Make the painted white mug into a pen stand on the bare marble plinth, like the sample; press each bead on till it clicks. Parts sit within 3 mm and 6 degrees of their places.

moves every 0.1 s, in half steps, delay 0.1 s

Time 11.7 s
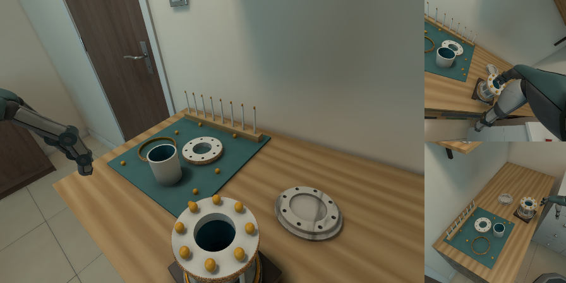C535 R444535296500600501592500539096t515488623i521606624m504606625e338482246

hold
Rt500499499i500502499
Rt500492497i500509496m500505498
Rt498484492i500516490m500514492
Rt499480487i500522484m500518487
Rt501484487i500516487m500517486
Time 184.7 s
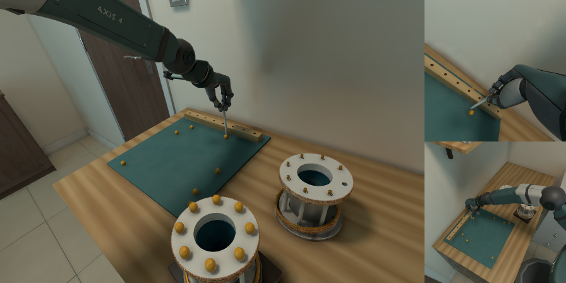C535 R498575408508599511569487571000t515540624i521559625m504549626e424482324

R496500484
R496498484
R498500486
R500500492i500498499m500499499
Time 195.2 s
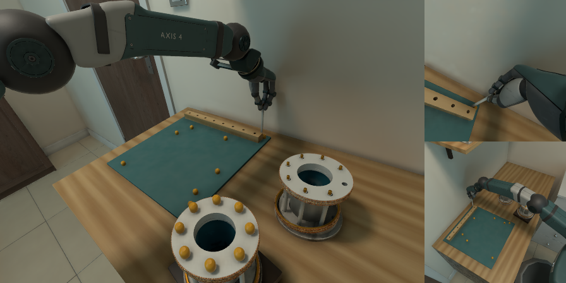C535 R528575404500600503579498561000t515541624i521559626m504548625e440509326

R507500496499498496500
R507500496499496496500
R503500497
R501500501
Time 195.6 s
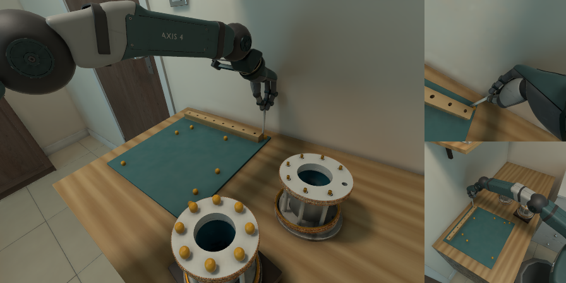C535 R530575403503600502578496563000t515541624i521559626m504548625e440509325

R508500509
R515500510
R518502502500502500500
R519500493
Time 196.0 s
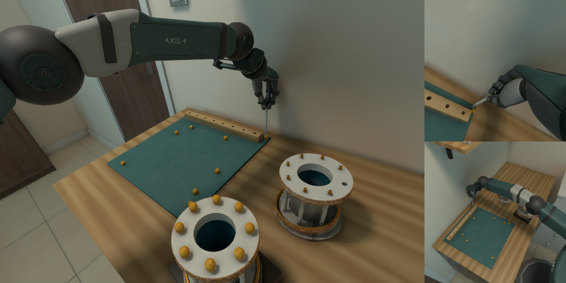C535 R531575404503600502577497563000t515541624i521559626m504548625e442515326

R510498493500502500500
hold
hold
R500500494503502500500
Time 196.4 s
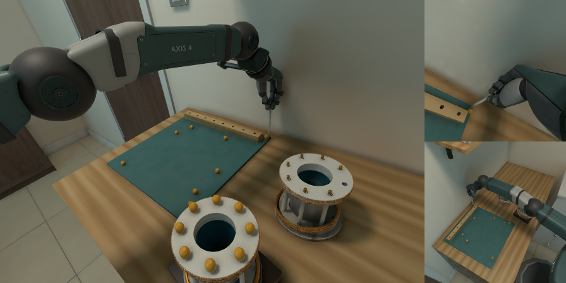C535 R534575403502600502578497562000t515541624i521559626m504548625e443520326

R496500487504506502500
R493498484504506502500
R491498484
R488500484500502500500
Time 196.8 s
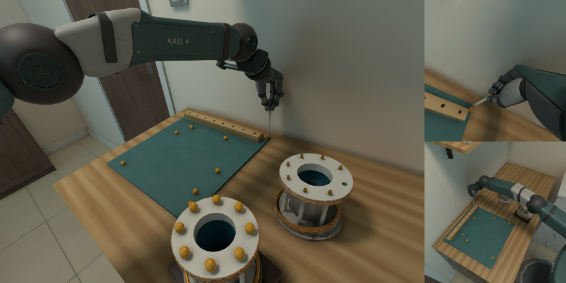C535 R533575401502600504580496560000t515541624i521559626m504548625e442511325

R486500483
R486500483
R486500483
R483500483
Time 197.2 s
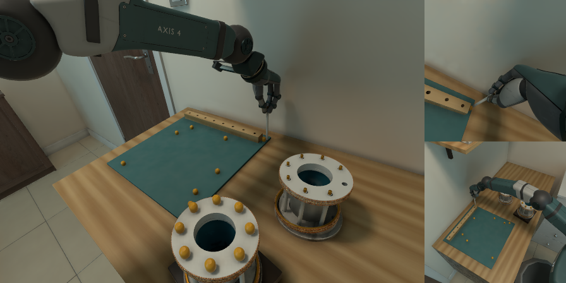C535 R530575398502600505581495559000t515541624i521559626m504548625e440503323

R483500483500502500500
R483500485
R483500485
R482498487
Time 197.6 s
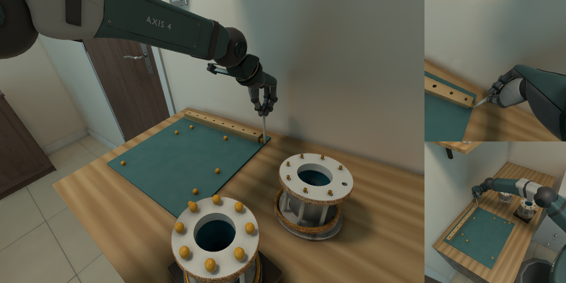C535 R527575394502600505581495558000t515541624i521559626m504548625e438496321

R482500487
R482500487
R482500487
R481500485
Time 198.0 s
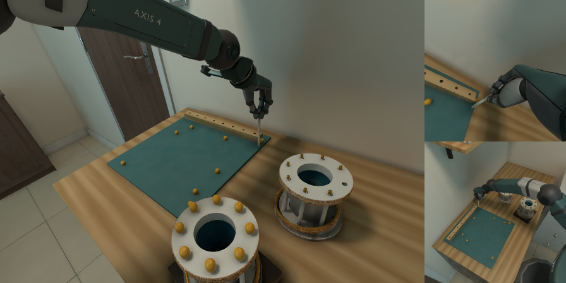C535 R523575391502600505581495558000t515541624i521559626m504548625e436490319

R482500487
R483500488499500501500
R485498490
R490500493
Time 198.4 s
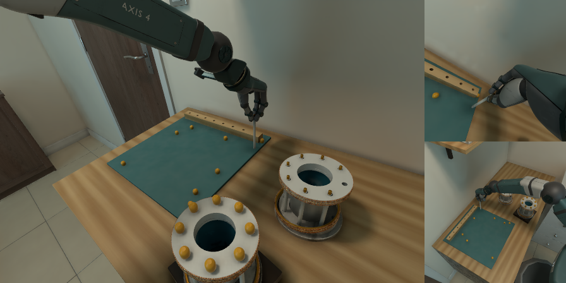C535 R519575388502600505581496558000t515541624i521559626m504548625e434486317

hold
hold
hold
R507482502500502500500
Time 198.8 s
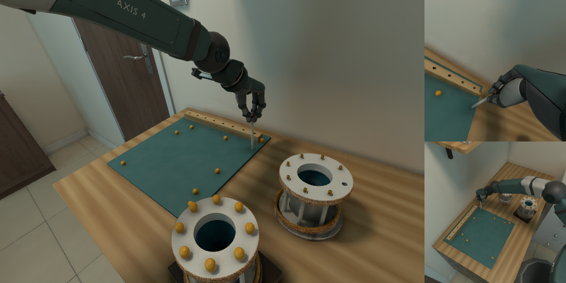C535 R518575388502600505581496558000t515541624i521559626m504548625e433484317

R517468506503504500500
R531474521
R539490532
R541500541
